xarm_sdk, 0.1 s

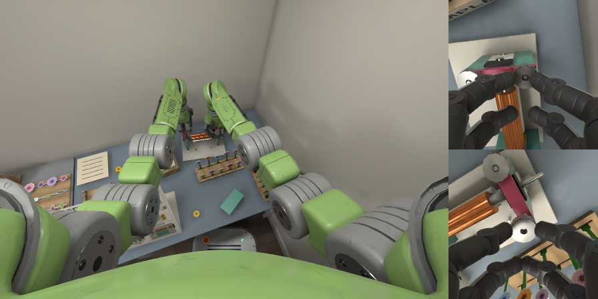R 583 41 143, -6 3 -100, -30 -96 -2, 18, tips 18 -16 146, 18 18 146, -18 4 145, -18 -7 145. L 629 188 129, 0 0 -100, 100 3 0, 12, tips 19 13 146, 18 -15 147, -18 -12 146, -18 13 146. Base. Head 0 62. Camera 100 1 895, 47 0 -88, 0 -100 0
right.set_servo_cartesian([583.1, 40.7, 143.3, -179.1, 3.9, -17.1])
right.set_gripper_position(123)
right.move_thumb(18.3, -16.2, 146.1)
right.move_index(18.4, 18.0, 146.1)
right.move_middle(-18.4, 3.7, 145.1)
right.move_ring(-18.4, -7.3, 145.1)
left.set_servo_cartesian([628.6, 187.7, 129.4, -179.8, 0.0, 91.9])
left.set_gripper_position(81)
left.move_thumb(18.5, 13.2, 146.3)
left.move_index(18.4, -14.9, 147.1)
left.move_middle(-18.4, -12.3, 146.3)
left.move_ring(-18.4, 12.8, 146.4)
base.move(0.0, 0.0, 0.0)
head.move(0.0, 62.0)

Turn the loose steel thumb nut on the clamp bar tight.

right.set_servo_cartesian([583.3, 40.6, 143.1, -179.1, 3.9, -17.1])
right.set_gripper_position(25)
right.move_thumb(18.3, -7.0, 143.0)
right.move_index(20.4, 4.0, 141.1)
right.move_middle(-18.4, -9.3, 138.9)
right.move_ring(-18.4, 5.2, 139.1)
left.set_servo_cartesian([637.9, 190.3, 130.2, -180.2, 0.1, 121.6])
left.set_gripper_position(74)
left.move_index(18.4, -13.9, 146.8)
left.move_middle(-18.4, -12.6, 146.4)
left.move_ring(-18.4, 12.6, 146.5)
base.move(0.0, -0.1, 0.0)
